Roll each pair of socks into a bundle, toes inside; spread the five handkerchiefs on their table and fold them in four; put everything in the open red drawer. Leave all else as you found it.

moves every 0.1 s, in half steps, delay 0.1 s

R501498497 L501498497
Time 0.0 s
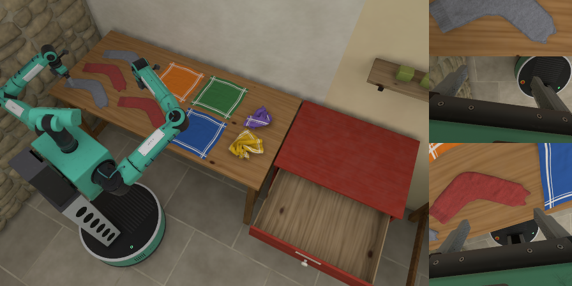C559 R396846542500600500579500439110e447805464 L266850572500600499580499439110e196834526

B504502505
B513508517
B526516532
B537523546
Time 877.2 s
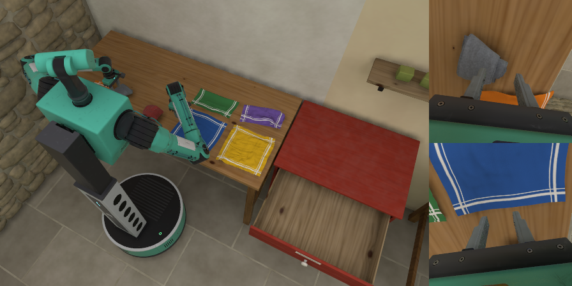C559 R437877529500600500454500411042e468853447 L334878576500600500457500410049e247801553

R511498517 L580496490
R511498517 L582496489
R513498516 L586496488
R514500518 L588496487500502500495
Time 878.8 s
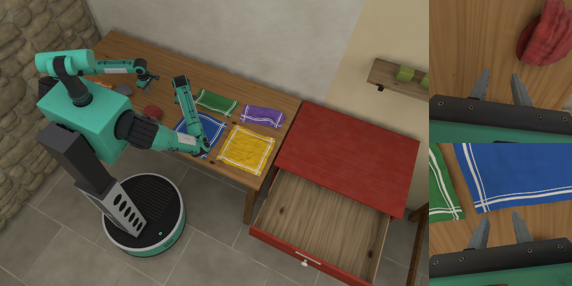C559 R443876540500600500454500411039e469850455 L385877571500600500454500411037e292818565

hold
hold
hold
B500497500
B500487500
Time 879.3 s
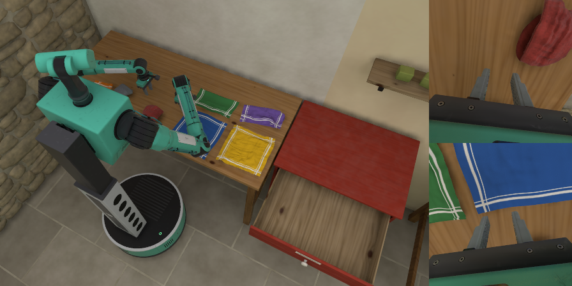C559 R444876541500600500454500411039e469849455 L385877571500600500454500411037e292818565

B499474500
B499462499
B499451499
B499443499
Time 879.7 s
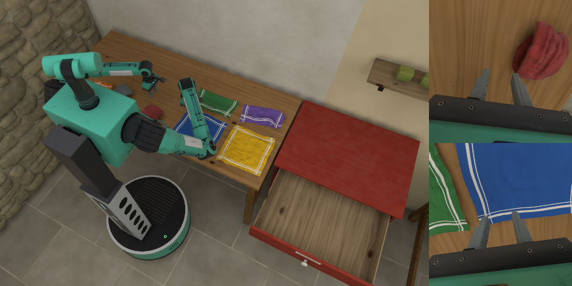C559 R455876534500600500454500411039e478849450 L396877565500600500454500411037e301818561

B499440499
B499439499
B499441499
B499446499
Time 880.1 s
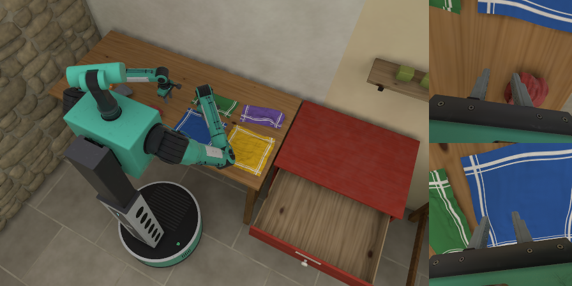C559 R479876521500600500454500411039e501849437 L420877552500600500454500411037e324818549

B499455499
B499465499
B500478500
B500491500
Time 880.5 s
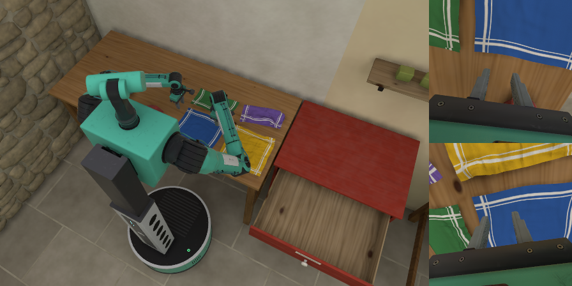C559 R495876513500600500453500412039e519849427 L436877543499600500454500411037e343818539

hold
hold
hold
hold
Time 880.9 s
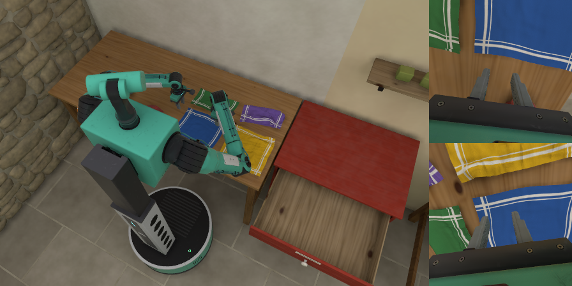C559 R495876512500600500453500412039e520849426 L437877543500600500454500411037e344818538

hold
hold
hold
hold
